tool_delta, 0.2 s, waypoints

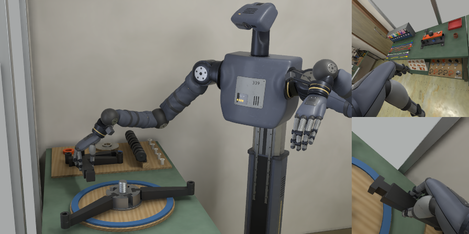R -356 684 1697, 0 100 1, -94 0 -33, 30, tips 13 25 128, 22 70 129, 3 69 131, -15 68 126, -29 89 109. L 381 412 1251, 0 100 0, 57 0 82, 96, tips 15 12 123, 21 -106 124, 4 -106 125, -13 -107 122, -28 -104 102. Base. Camera 796, 0 27 96, 100 -2 0

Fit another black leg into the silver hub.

R548495493499500450486t499546484i499486498m501485496r502485496l501500500 L500500500t500500500 B500500500
